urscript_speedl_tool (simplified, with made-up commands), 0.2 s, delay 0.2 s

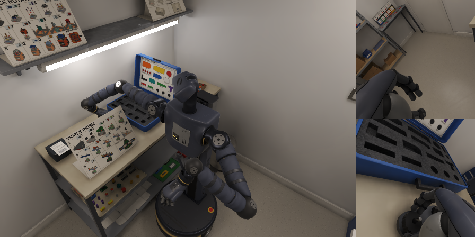R -545 1159 1357, 0 100 0, 93 0 35, 42, tips 15 18 125, 24 76 125, 6 75 125, -10 40 66, -21 39 60. L -15 946 554, 1 100 0, 87 0 50, 21, tips 15 -29 125, 24 -65 125, 7 -65 125, -10 -41 66, -21 -39 60. Base. Camera 1192, 1 64 77, 100 -2 0

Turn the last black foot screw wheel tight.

right: speedl(in_tool([-0.001, -0.003, 0.002, 0.00, 0.00, -1.03]), a=5)
right: rq_move(162)
right: set_thumb([0.001, -0.020, 0.000])
right: set_index([0.000, -0.008, 0.000])
right: set_middle([0.000, -0.002, 0.000])
right: set_ring([0.000, 0.000, 0.000])
right: set_little([0.000, 0.000, 0.000])
left: speedl(in_tool([0.000, 0.000, 0.000, 0.00, 0.00, 0.00]), a=5)
left: rq_move(198)
left: set_thumb([0.000, 0.000, 0.000])
left: set_index([0.000, 0.000, 0.000])
left: set_middle([0.000, 0.000, 0.000])
left: set_ring([0.000, 0.000, 0.000])
left: set_little([0.000, 0.000, 0.000])
set_base([0.000, 0.000, 0.00])
